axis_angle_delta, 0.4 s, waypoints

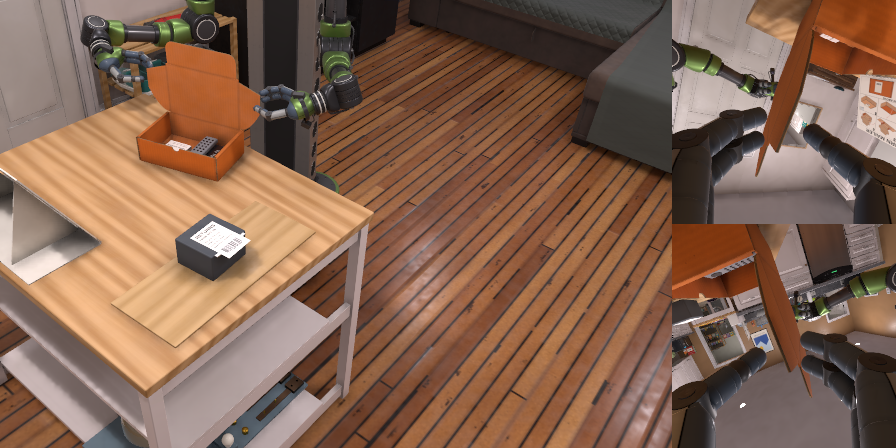R 453 -244 182, 15 98 -15, -95 18 24, 29, tips 0 -24 145, 12 22 147, -12 22 147. L 495 128 181, -9 -98 -15, 97 -5 -24, 32, tips 0 25 145, 12 -23 146, -12 -24 146. Base. Camera 1998 660 1051, -76 -15 -63, -24 97 6

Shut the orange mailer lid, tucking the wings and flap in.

right position: 0.2 1.4 -0.3; rotation: 0.24 0.03 0.97 1.9; gripper: 1.4; thumb: 0.0 0.7 0.1; index: 0.0 -1.0 0.0; middle: 0.0 -1.0 0.0
left position: -0.1 -1.5 -0.2; rotation: -0.27 -0.12 -0.96 1.6; gripper: 1.9; thumb: 0.0 -0.7 0.0; index: 0.0 0.8 0.0; middle: 0.0 0.6 0.0
